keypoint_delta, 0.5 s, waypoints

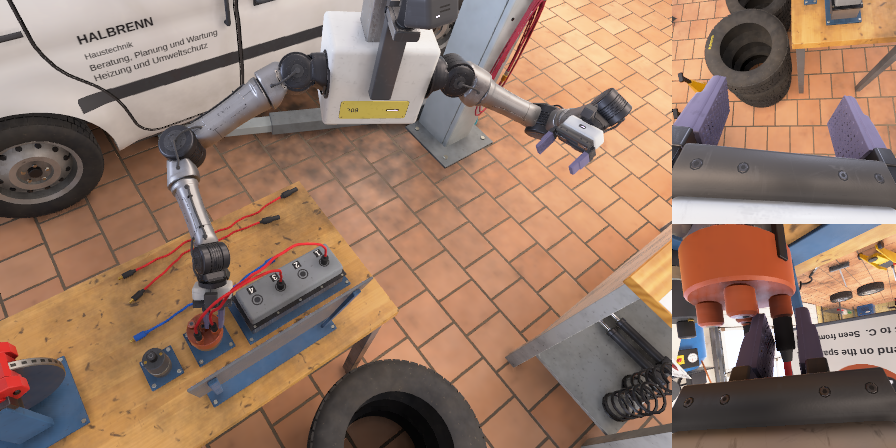R -193 1120 386, 6 71 -70, 100 0 8, 23. L 662 787 741, -65 55 -53, -47 27 84, 94. Camera 1263, 9 84 53, 99 -11 0

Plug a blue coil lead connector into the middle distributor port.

R491484532497504505495513513 L500500500
